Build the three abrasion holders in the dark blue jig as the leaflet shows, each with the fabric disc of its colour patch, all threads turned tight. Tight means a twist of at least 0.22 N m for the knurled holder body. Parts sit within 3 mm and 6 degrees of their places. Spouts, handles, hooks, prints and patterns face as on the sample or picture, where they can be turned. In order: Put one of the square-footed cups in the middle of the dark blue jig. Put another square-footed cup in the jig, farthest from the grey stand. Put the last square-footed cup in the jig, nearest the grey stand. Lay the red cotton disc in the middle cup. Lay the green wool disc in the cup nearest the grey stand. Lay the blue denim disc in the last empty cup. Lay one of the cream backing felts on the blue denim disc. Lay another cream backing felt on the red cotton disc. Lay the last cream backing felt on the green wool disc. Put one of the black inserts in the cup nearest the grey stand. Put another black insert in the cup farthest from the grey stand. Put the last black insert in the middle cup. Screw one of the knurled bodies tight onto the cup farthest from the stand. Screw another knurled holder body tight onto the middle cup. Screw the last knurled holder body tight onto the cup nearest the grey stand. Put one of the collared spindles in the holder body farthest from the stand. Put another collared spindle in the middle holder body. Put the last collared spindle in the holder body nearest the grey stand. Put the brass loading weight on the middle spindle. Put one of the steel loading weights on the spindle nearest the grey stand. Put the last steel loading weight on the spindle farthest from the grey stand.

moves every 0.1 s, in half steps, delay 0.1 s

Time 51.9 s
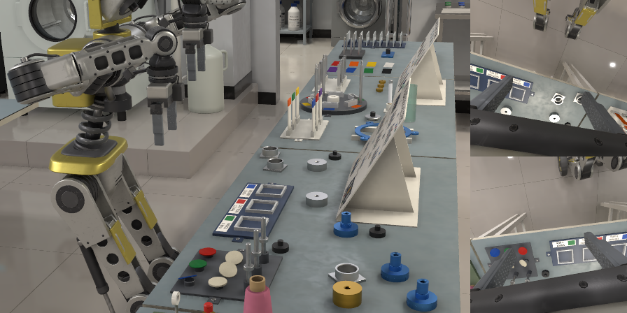C518 R458622666500600500517500599110e391582644 L472606755500600500517500599110e495563823

hold
B500500497
B500500490
B500500479
B500500469
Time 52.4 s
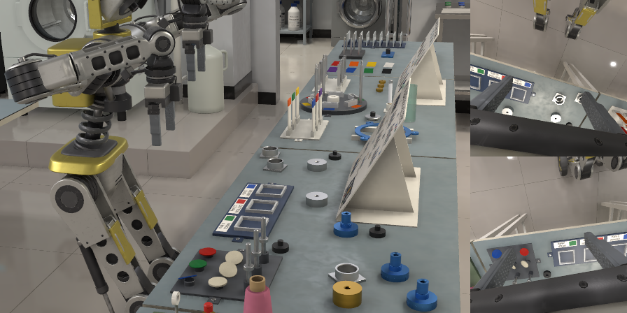C518 R455622665500600500520500598110e387582644 L472606753500600500520500598110e496563820

R498500498 B500500459
L500500498 B500500450
B500500441
B500500435
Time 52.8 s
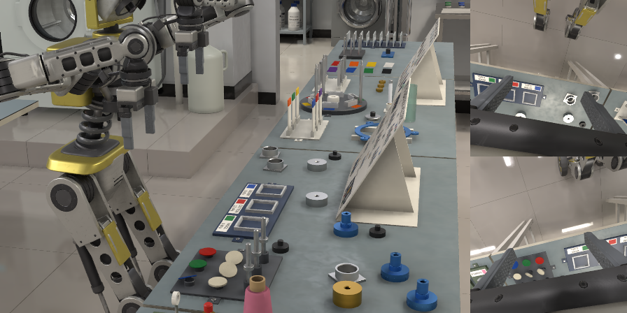C518 R438622659500600500534500594110e368582648 L468606744500600500534500594110e502563806

B500500429
R498500500 B500500425
B500500421
B500500419
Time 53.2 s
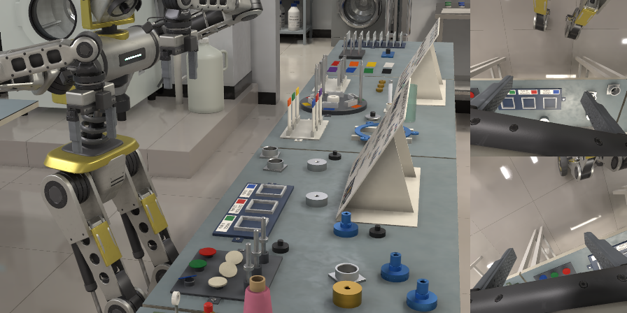C518 R412622654500600500554500584110e341582660 L460606730500600500554500584110e507563784

B500500419
B500500421
B500500423
B500500427
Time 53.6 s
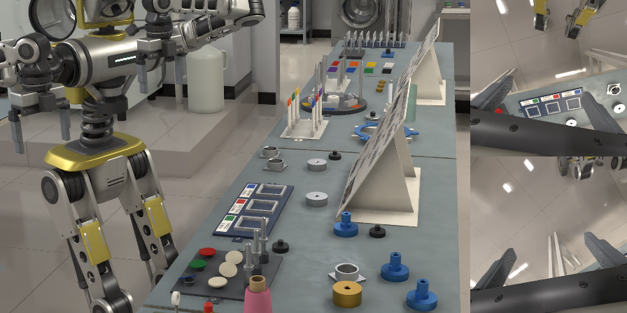C518 R384622656500600500572500569110e317582678 L449606718500600500572500569110e507563759

B500500432
B500500438
B500500445
B500500454
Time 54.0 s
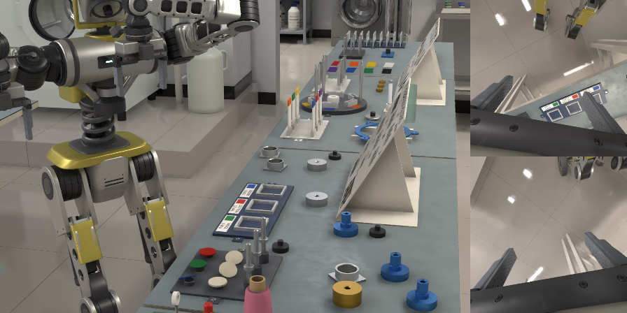C518 R362622662500600500584500554110e300582697 L437606711500600500584500554110e502563740

R502500500 B500500464
B500500474
B500500484
R502500500 L502500502 B501500493
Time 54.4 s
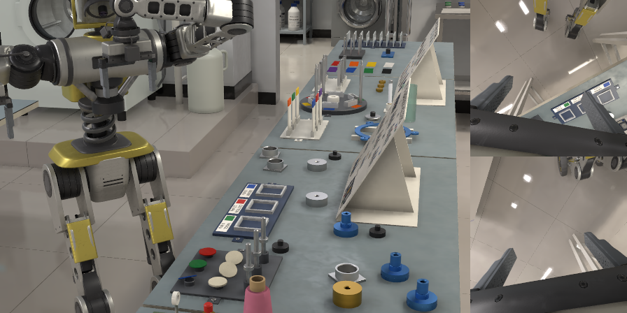C518 R353622666500600500588500547110e294582705 L432606708500600500588500547110e499563732

B507500499
B519500501
B533500500
B544500500
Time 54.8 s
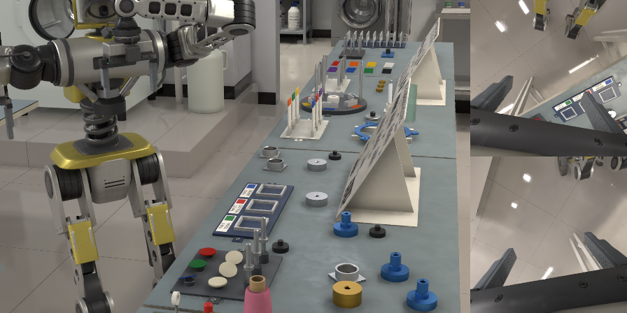C518 R356622660500600500588500547110e298582699 L435606702500600500588500547110e503563726

B553500500
B560500500
B564500500
B564500500
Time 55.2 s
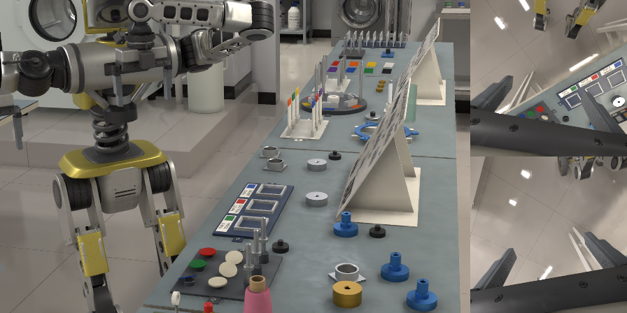C518 R368622637500600500588500547110e309582677 L447606680500600500588500547110e515563704

B562500500
B558500500
B551500500
R500500500 B541500500
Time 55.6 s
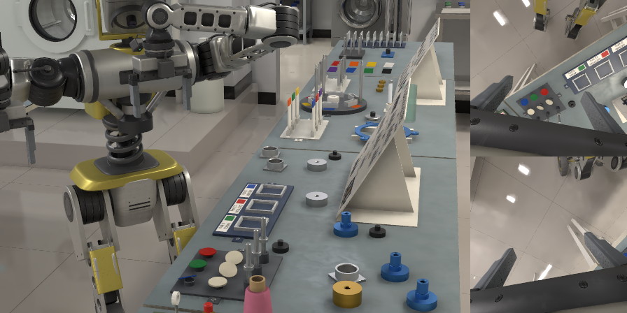C518 R380622615500600500588500547110e321582654 L459606657500600500588500547110e527563681

B529500500
B517500500
B506500501
B500500508
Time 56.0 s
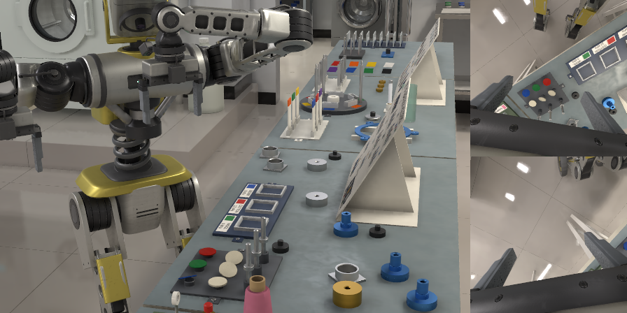C518 R384622607500600500588500547110e325582646 L463606650500600500588500547110e531563674

B498500519
B499500531
B500500542
R502500500 B501500552
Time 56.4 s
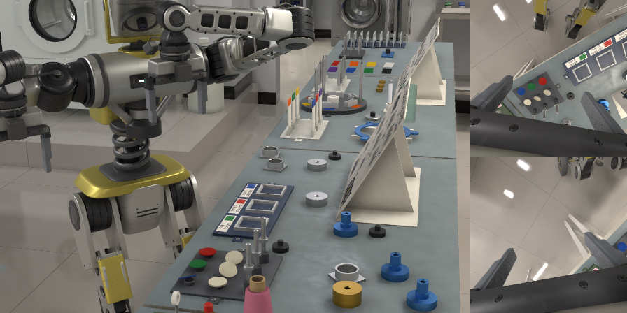C518 R395622603500600500583500556110e331582638 L469606654500600500583500556110e533563682

R502500500 B501500560
B501500567
R502500500 B500500573
B500500577
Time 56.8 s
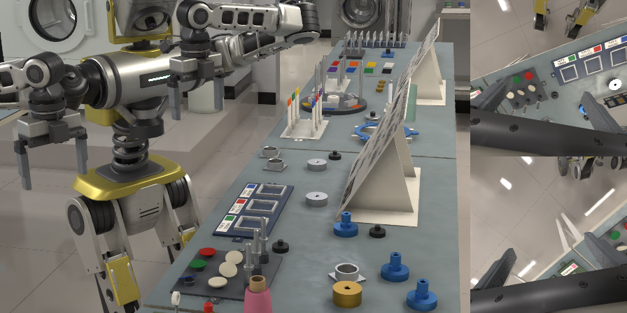C518 R416622597500600500572500570110e349583618 L480606661500600500572500570110e538563702

L500500502 B500500579
B500500579
B500500578
L500500500 B500500574
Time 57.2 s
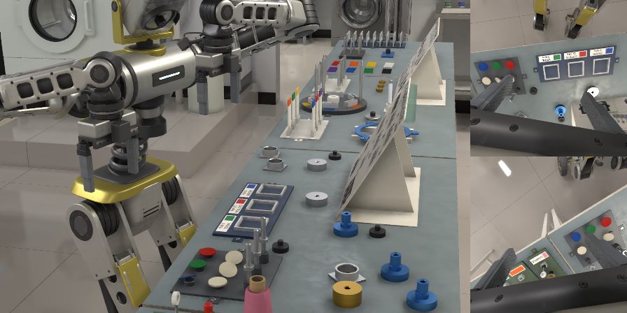C518 R444622596500600500554500584110e374583600 L491606673500600500553500585110e538563727

B500500569
B500500563
B500500556
B500500546
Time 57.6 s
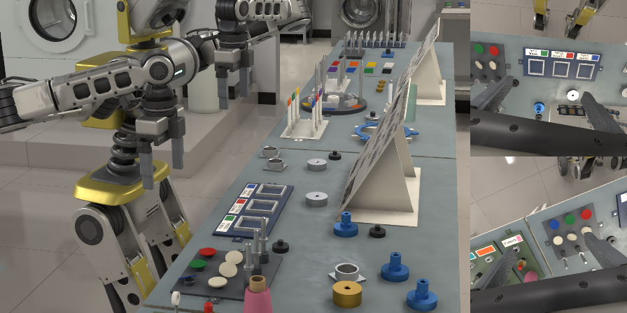C518 R467622600500600500536500593110e397583591 L498606684500600500536500593110e534564746

B500500536
R498500498 B500500525
L500500498 B500500513
R498500498
